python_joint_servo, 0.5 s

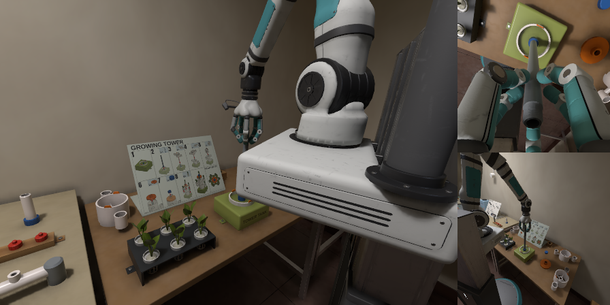R joints 36 4 137 0 39 105, 343 -203 1068, 0 0 -100, -78 -63 0, 27, tips 0 -21 146, 20 -7 146, 12 17 147, -13 17 147, -21 -7 146. Torso joints 792. Base. Camera 15 499 1254, 47 -83 -30, -86 -51 5
arm.servo_j([0.624, 0.065, 2.392, 0.001, 0.682, 1.841])
arm.gripper.move(0.027)
arm.move_thumb(0.000, -0.021, 0.146)
arm.move_index(0.020, -0.007, 0.146)
arm.move_middle(0.012, 0.017, 0.147)
arm.move_ring(-0.013, 0.017, 0.147)
arm.move_little(-0.021, -0.007, 0.146)
torso.move(0.792)
base.move(0.000, 0.000, 0.000)

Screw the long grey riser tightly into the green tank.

arm.servo_j([0.625, 0.065, 2.392, 0.001, 0.683, 0.788])
arm.gripper.move(0.026)
arm.move_index(0.019, -0.007, 0.146)
arm.move_little(-0.020, -0.007, 0.146)
